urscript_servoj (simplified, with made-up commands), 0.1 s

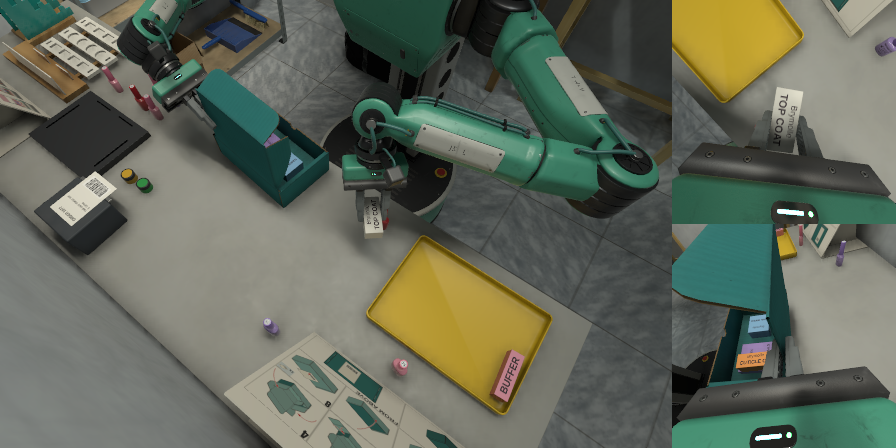R joints 65 46 -58 100 -64 64 -48, 592 -100 134, -2 85 -53, 100 3 0, 6. L joints 91 56 -83 123 73 -104 109, 531 297 118, 27 27 -92, 71 -70 1, 33. Torso joints 462. Base. Camera 832 481 752, -33 -31 -89, -67 74 -1
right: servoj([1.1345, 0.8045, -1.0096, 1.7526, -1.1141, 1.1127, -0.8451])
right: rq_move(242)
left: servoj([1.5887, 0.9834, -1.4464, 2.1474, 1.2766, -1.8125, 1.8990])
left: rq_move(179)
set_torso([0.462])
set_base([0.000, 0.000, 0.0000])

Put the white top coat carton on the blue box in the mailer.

right: servoj([1.1333, 0.8036, -1.0117, 1.7513, -1.1151, 1.1134, -0.8446])
right: rq_move(255)
left: servoj([1.5962, 0.8907, -1.4389, 2.2779, 1.2995, -1.7783, 1.8288])
left: rq_move(192)
set_torso([0.463])
set_base([0.000, 0.000, 0.0003])
